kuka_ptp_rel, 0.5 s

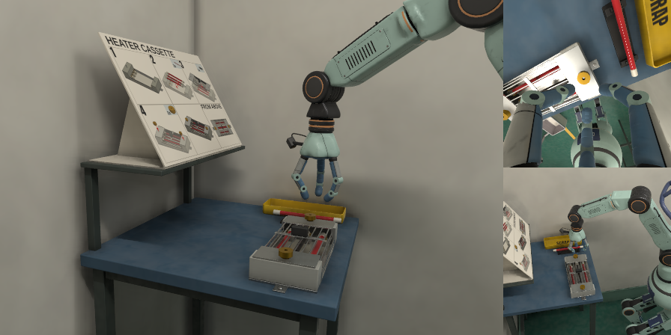R joints 18 16 94 4 59 120, 458 -147 122, 0 0 -100, -76 -64 0, 42, tips 0 -29 147, 25 15 147, -25 14 147. Torso joints 155. Base. Camera 215 718 345, 43 -88 -18, -90 -44 3

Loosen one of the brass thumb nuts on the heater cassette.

PTP_REL {A1 -0.74, A2 2.66, A3 -0.42, A4 -0.06, A5 -2.30, A6 0.63}
GRIP(42.6)
